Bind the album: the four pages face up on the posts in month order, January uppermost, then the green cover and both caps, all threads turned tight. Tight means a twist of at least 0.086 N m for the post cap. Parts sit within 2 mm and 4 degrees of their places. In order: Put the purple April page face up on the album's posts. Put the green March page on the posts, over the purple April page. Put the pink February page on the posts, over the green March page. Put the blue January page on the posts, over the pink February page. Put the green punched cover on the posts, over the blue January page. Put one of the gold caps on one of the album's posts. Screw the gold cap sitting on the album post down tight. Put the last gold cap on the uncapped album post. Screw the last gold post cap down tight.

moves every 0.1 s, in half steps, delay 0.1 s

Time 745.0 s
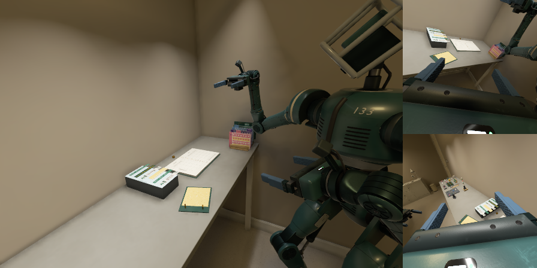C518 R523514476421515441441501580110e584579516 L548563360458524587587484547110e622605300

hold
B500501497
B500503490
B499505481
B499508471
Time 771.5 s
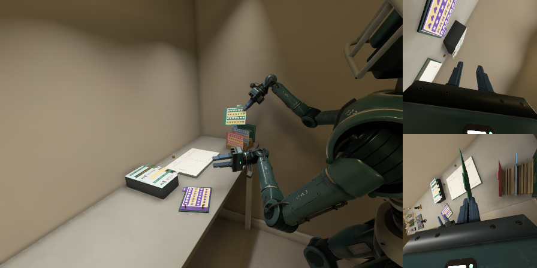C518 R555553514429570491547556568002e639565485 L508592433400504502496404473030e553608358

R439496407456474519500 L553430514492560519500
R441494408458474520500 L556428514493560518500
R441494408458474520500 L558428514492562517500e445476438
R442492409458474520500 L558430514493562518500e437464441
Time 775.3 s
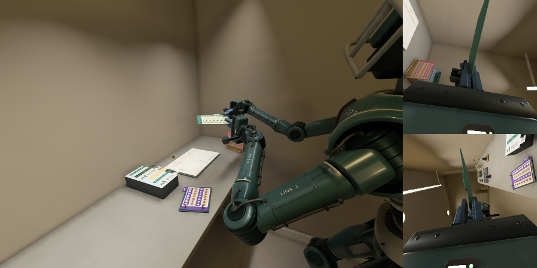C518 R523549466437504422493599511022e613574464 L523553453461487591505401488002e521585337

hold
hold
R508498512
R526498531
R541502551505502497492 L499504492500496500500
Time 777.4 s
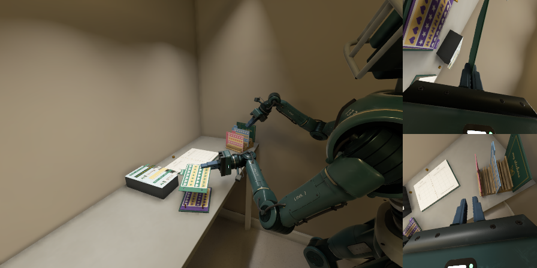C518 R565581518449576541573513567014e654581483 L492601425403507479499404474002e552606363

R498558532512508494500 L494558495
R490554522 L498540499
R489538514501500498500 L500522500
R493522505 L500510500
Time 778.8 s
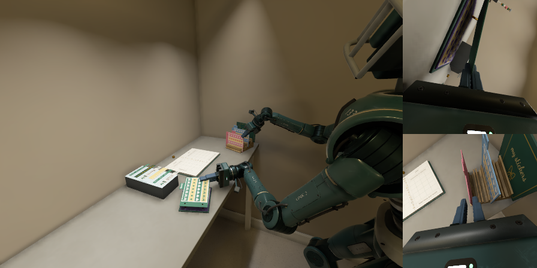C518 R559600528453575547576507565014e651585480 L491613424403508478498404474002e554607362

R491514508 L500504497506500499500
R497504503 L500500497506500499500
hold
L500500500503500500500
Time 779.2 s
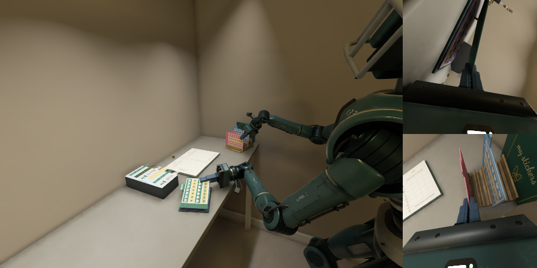C518 R557602530453575547576507565002e650585479 L491614424403509479498405470002e554608361

hold
L500500500
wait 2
R502480501 L500500500500500500540
R503458503 L500500500500500500540
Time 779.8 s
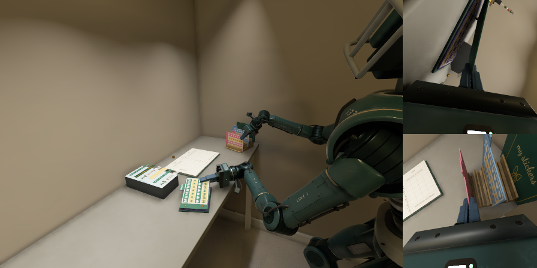C518 R557602530453575547576507565002e650585480 L490614424403509479498405469002e554608361

R502434504 L500500500500500500540
R503422505 L500500500500500500540
R505410504 L500500500500500500540
R505404504 L503498503500500500539
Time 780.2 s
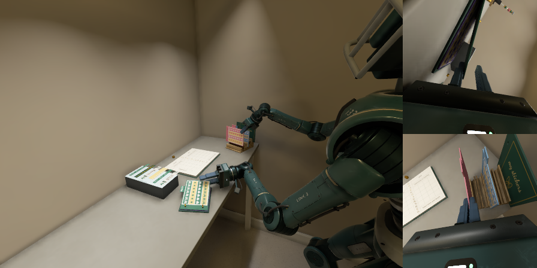C518 R558588531453575547576507565002e648578483 L490614424403509479498405469036e554608361

R505398504 L516498513
R505398504e473454511 L527500524
R502402501499500502500 L535498530
R498408493495498503500 L536490529500500500463
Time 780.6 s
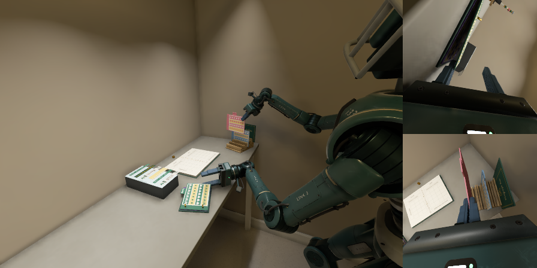C518 R559566531453575547576507565002e643568486 L494614427403509479498405469070e556607365

R483432471482488509500 L532462521
R467464445470480515500 L528432513499502502500
R455486428459476519500 L530418511497514503500
R450496419454474522500 L535418510497528507500
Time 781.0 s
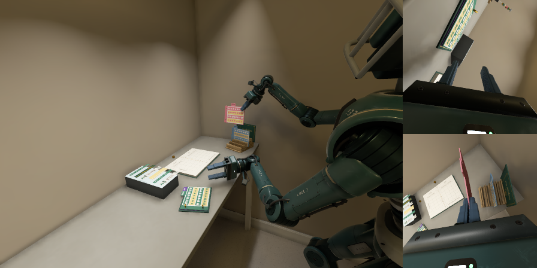C518 R555554523443577529567524570002e637563485 L501604432402509480498405470045e557606367

R450500413451470522500 L541424510494542513500
R451500411451470522500e463522475 L546428514493552515500e462510436
R451496414454472522500e461524471 L550430515492558517500
R452496413454472522500e461522471 L554428516492562519500
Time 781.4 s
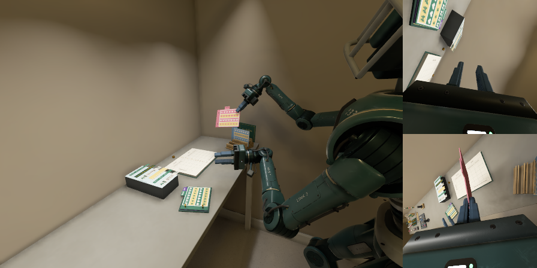C518 R544553504429569488545558568002e629567480 L510588434401500513496403475030e550608355

R454494414451470522500e462522467 L557428515493562518500
R455494415451470522500 L558428514492562517500
R454492417452472521500 L560430512493562518500
R457490416454472522500 L562430512493562518500
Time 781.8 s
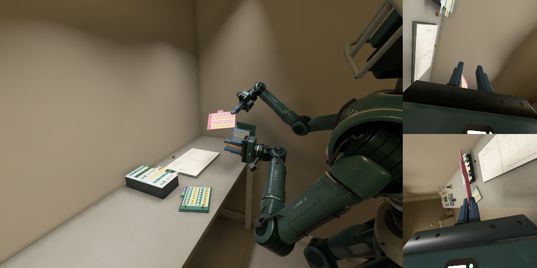C518 R534552486426546451520585549002e621571473 L523572438418491556498402483030e539604341

R460490422457472522500 L562432509493558518500
R464492433459476519500 L556436510492556517500
R472492446467480515500 L540448514494546513500
R481494459476486511500 L520460516495534509500
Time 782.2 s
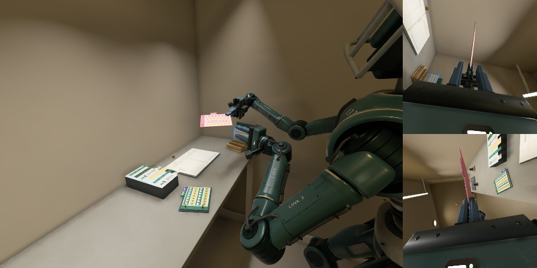C518 R526550470433516427500598522002e614573466 L535559440450487586504401488030e527593333

R489496476484492507500 L499476520499520504500
R493498487491494505500 L486488517
R497500495 L486498511500502500500
hold
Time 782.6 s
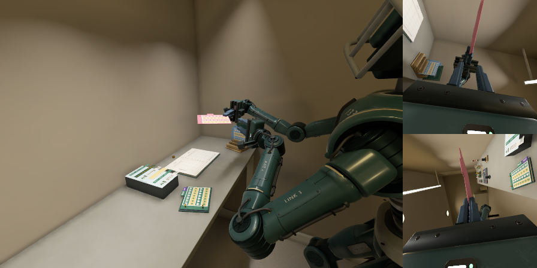C518 R523549466438504422493599511002e612573463 L535554444461487591506401488030e524589332

hold
L500500500
R500500500 L497500503
L487498516500496500500e494494513
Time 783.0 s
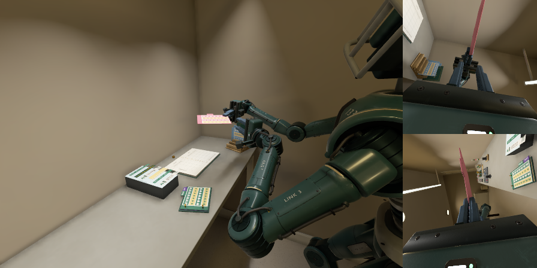C518 R523549466438505422493599512002e612573463 L534554444461487591506401488030e523589332

L475498528
L466496532500496500500
L463496529
L469494526
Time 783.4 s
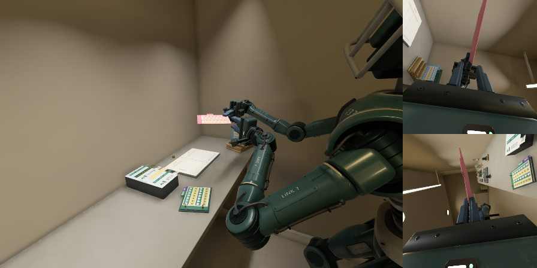C518 R523549466438505422493599512002e612573463 L528553450459487590506401489030e522587336

L472496521
L483498512
hold
L500500500
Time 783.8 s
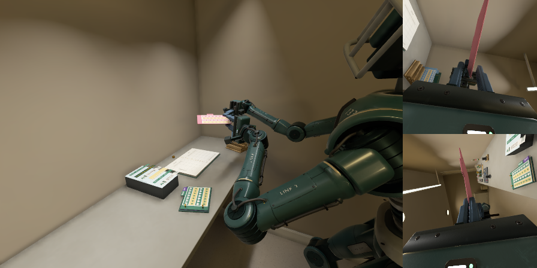C518 R523549466438505422493599512002e612573463 L524553453459487590506401488030e522586338

L500500500500500500470
hold
hold
hold
hold
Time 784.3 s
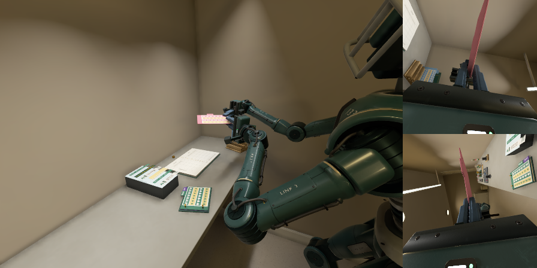C518 R523549466438505422493599512002e612573463 L524553453459487590506401488006e522586338

hold
hold
hold
R500500500500500500520
hold
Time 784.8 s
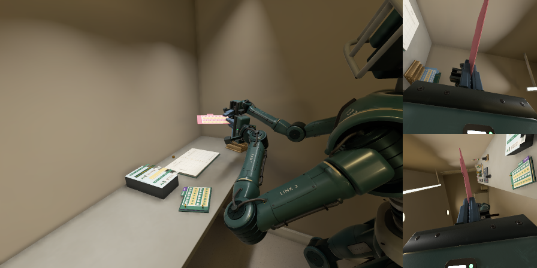C518 R523549466438505422493599512002e612573463 L524553453459487590506401488002e522586338

hold
hold
hold
hold
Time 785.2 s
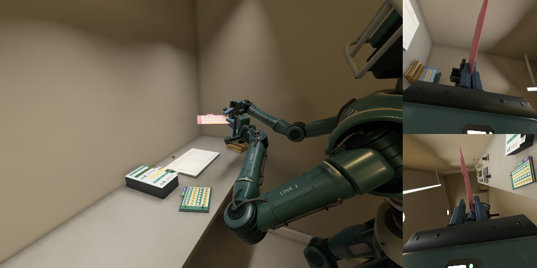C518 R523549466438505422493599512022e612573463 L524553453459487590506401489002e522586338

R508498512
R525498533e508496512
R543502552505504497492e518500522 L499504492500496500500
R552510566513508493500 L496514479501488498500
R557520567526516487500 L484528472504476495500
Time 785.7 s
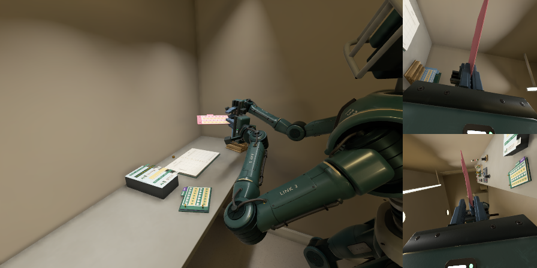C518 R530550473436508423495599514014e616573468 L524554452457487589506401489002e523587337

R557532567538524482500 L467542471505464491500
R557538567546528478500 L454554471506452487500
R559540571550530476500 L447564467507444485500e550552530
R560540572552530477500e560514528 L444568465506440487500
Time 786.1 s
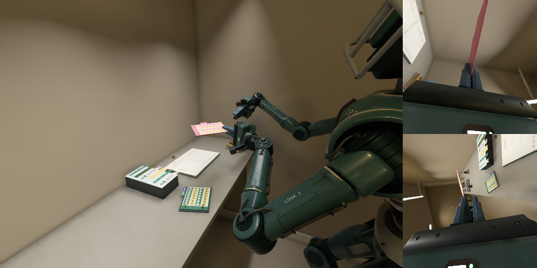C518 R542556488427537443514590541014e629577476 L516563445432488573502401486002e532598340

R562540573552530477500e560512525 L443570462506440487500
R565540576550530476500e562508525 L446572462507440485500
R565538576550530476500e564506523 L449572461505440484500
R565534576550530476500e562504519 L449570461505440484500
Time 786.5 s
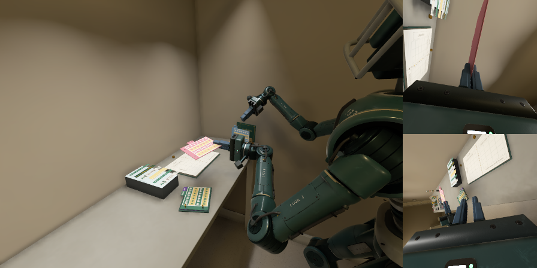C518 R556565504427565480540565565014e642579481 L505578437407494536499402481002e542605349

R566532574550530476500e563504515 L452570461507440485500
R568532575550530476500e562504512 L455568461507442485500
R566530571549530478500e558506508 L461562466506448487500
R555532562544526481500 L470562473503460490500
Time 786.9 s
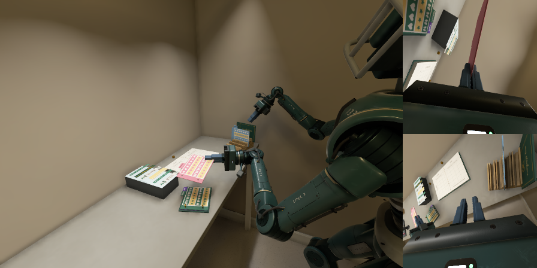C518 R570572520440577522564530571014e655580483 L495593428400503493498403476002e549606360

R538538554533520485500 L481568482502474491500
R519548544522512489500 L489566488502484494500
R499556533512506494500 L495554493
R491554524 L498538499
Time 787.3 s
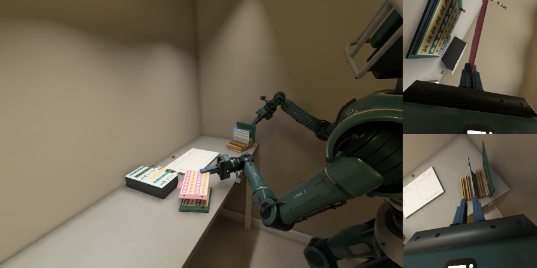C518 R577581531452575546575508566014e661583483 L491606425403508475498404474002e553606364

R491540514 L500522500
R494520508 L502510501500500500500
R496508502
hold
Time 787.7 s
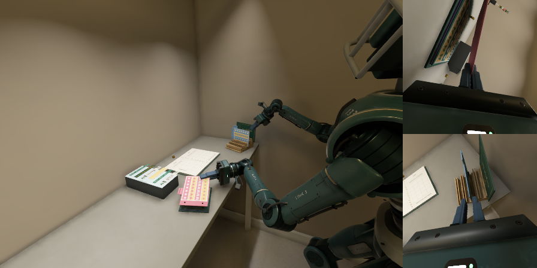C518 R575588534453574547576507565014e661584482 L491611425403508475498404474002e554606364

hold
R491514508 L499506504
R482528516 L498514506
R479532519 L499516504
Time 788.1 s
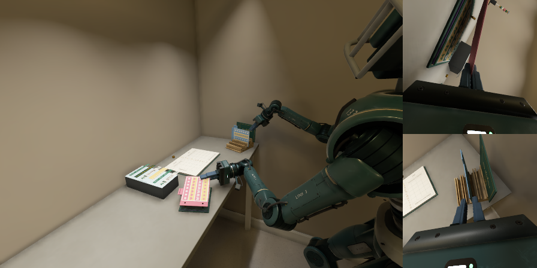C518 R573591535453575547576507565014e660585481 L491612425403508475498404474002e554606365

R479530519 L500514500501502498500
R482528519 L501508498504502498500
R485526516 L500504497506500499500
R490514510 L500500497504500501500
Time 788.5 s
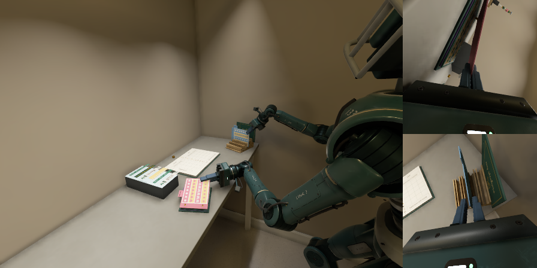C518 R569597539453575547576507565014e657585480 L491614425403510476497404471002e555607364

L500500500503500500500
L500500500
R501500498500502500486
hold
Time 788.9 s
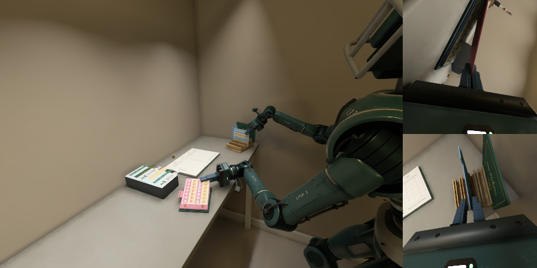C518 R569598540453574547576507565013e656585480 L491614425403510476497405470002e555607364

R500500500
hold
hold
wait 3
R502480501 L500500500500500500540
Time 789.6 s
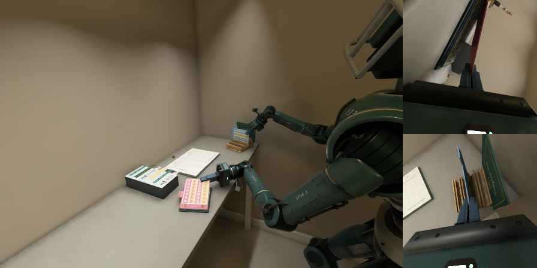C518 R569598540453574547576507564002e656585480 L491614425403510476497405470002e555607364

R503458503 L500500500500500500540
R505436504 L500500500500500500540
R505424504e484472513 L500500500500500500540
R505414504 L500500500500500500540
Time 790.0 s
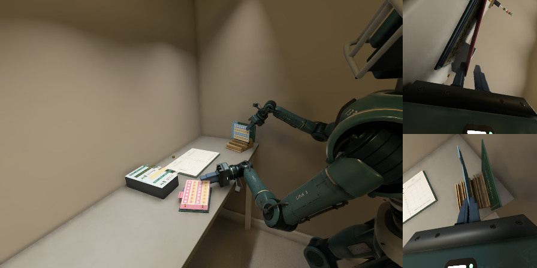C518 R570586540453574547576507564002e654581483 L491614425403510476497405470030e555607364

R505406504 L503500503500500500532
R506402505 L514500511
R503402503 L527498524500500500483
R496408492495496503500 L533490529
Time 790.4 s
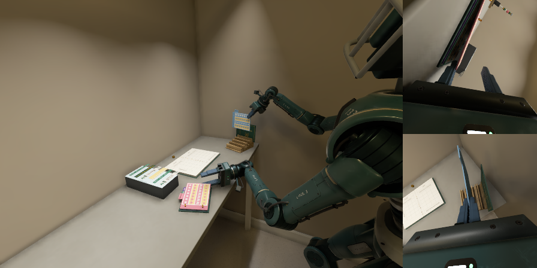C518 R571565541453574547576507565002e649570487 L494614428403510476497405470057e556606366

R483420476487492507500 L533478526
R466450450474484513500 L530450517499502502500
R451482427465478515500e458496489 L528424510499506502500
R441498414459474519500e455512482 L529418508498518506500e501512483
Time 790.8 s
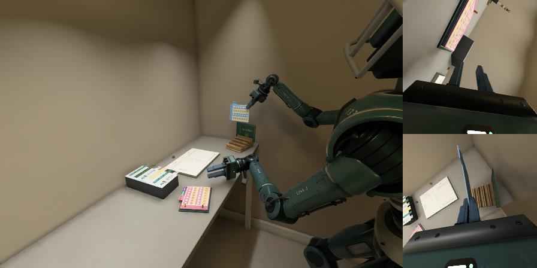C518 R564554531443577528567524570002e642564487 L501604432403510478497404471031e557605369

R437500406454472522500e455514479 L535422510497532510500e499520463
R439500404454472522500e459516477 L544428510494546513500
R439498404454472522500e456516475 L550428512493554515500
R440496405455472520500e456518472 L553432514492558517500
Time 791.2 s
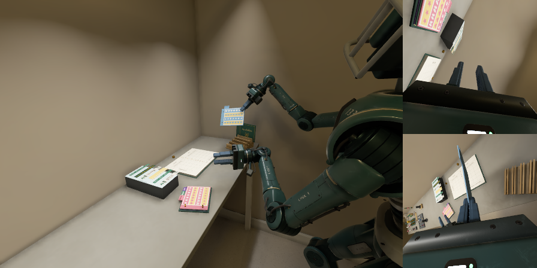C518 R551553511429569490546557568002e633567482 L509588434400502509496403475031e555609358

R442496407455472520500e455518469 L557432515493560518500
R442494407454472522500e456520465 L560430515493560518500
R443492408454472522500e455518461 L561428513493560518500
R445492409455472520500 L562430512492558517500
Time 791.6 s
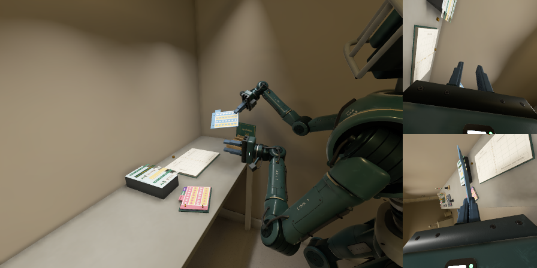C518 R538552491426548454521583551002e623571475 L522574438414492551499402482031e546608345

R445490409455474520500 L562432512492558517500
R448490414456474519500 L562434512495558516500
R456490424461476517500 L556440510496554515500
R467492440467482515500 L538450513496544512500
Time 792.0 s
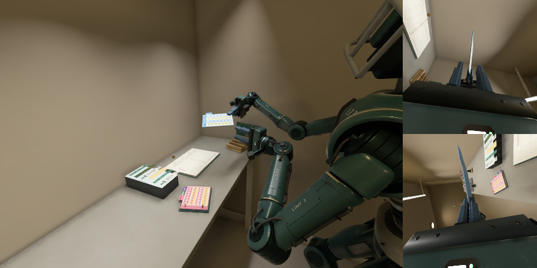C518 R527550473433519428501597524002e614573466 L535560440444487582504401487031e534600336

R474496456477486512500 L517462517495532509500
R483498473487492507500 L498476519498518506500
R490498484492496504500 L485488516
hold
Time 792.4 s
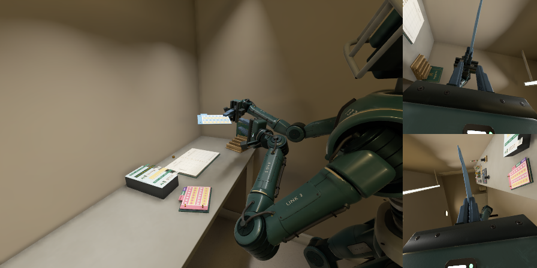C518 R523549466437505422494599512002e611574462 L536554444458487590506401488031e527593335

R498500499 L495500503
hold
hold
L483500515
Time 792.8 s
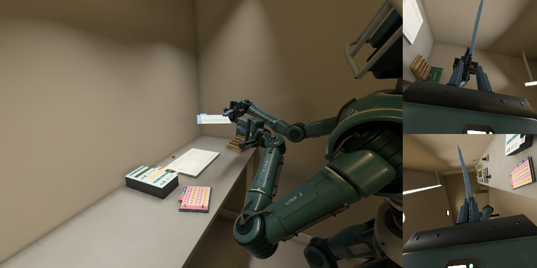C518 R523549466437505422493599512002e611573462 L535554444458487590506401488031e527593335

L468498530501502498500
L461496535
L462496531
L465496528
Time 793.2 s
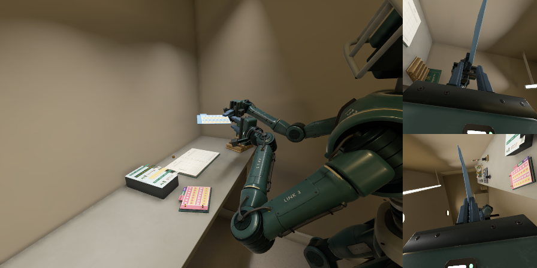C518 R523549466437505422494599512002e611573462 L528553451458487590505401488031e525591337

L468496523
L482496513
hold
hold
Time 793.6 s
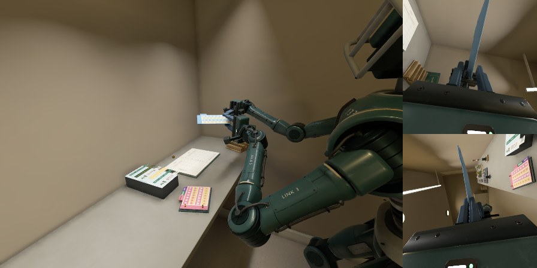C518 R523549466437505422494599512002e611573462 L523553454458487590505401488031e524589339

L500500500500500500470
hold
hold
hold
hold
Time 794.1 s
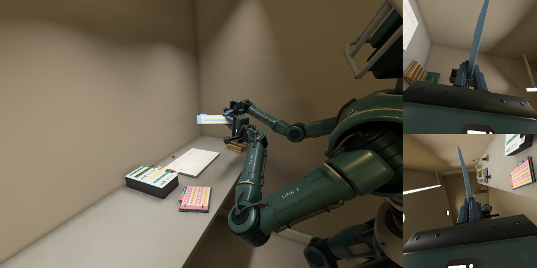C518 R523549466437505422494599512002e611573462 L523553454458487590505401488008e524589339

hold
hold
hold
R500500500500498500520
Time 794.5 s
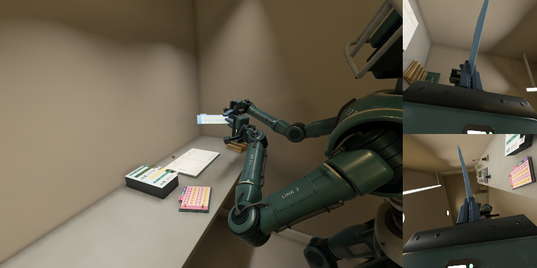C518 R523549466437505422494599512002e611573462 L523553454458487590505401488002e524589339

hold
hold
hold
hold
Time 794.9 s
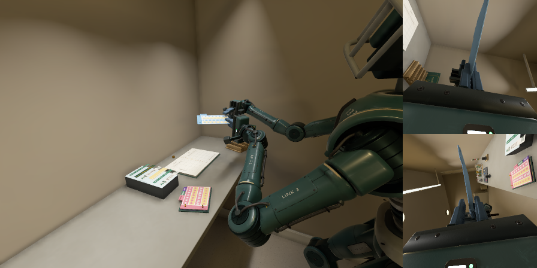C518 R523549466438505422493599512022e611573462 L523553454458487590505401488002e524589339

hold
R511498512
R528498533e511500512
R543500555504504498492e520500524 L499506492500496500500
R554506567513510493500e533504532 L498514477500488497500e509512489
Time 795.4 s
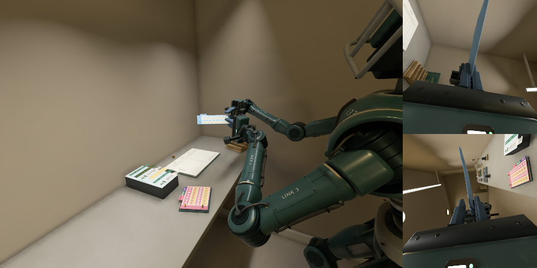C518 R528549472437506423494599513017e613573465 L523553453458487590505401488002e525590339

R563514572526516487500e547510538 L485528470502476494500e522526492
R569526574538522482500e555516540 L468542469505464491500e537544505
R572532576546526478500e561518539 L454556471504454488500e550554517
R575532582552530477500e565514540 L445564466506444487500e558554527
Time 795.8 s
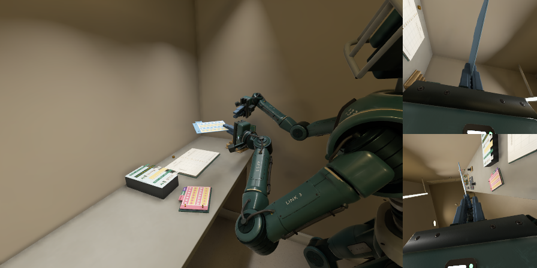C518 R543554488428533438510592537014e624576473 L517562447437488576502401487002e532598339

R577530583552530477500e571508539 L445568463507440485500e559546532
R579530584550530476500e584500545 L447570460507440485500
R580530585550530476500e588498540 L447572460505440484500
R582528587550530476500 L449572459504440485500
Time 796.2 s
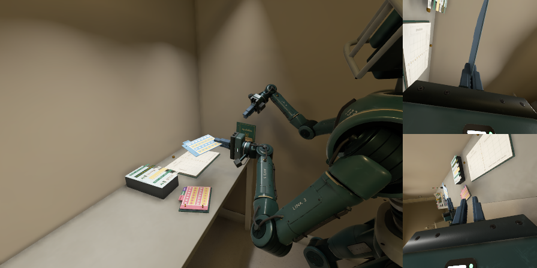C518 R560560506426563474536568563014e641577482 L506577438409494542499402482002e543607346

R580526585550530476500 L450570460504440485500
R582526587553530476500 L451572458505440484500
R581522584552530477500e569502510 L457568460507444485500
R581520581548530479500e565504506 L462562464506450487500
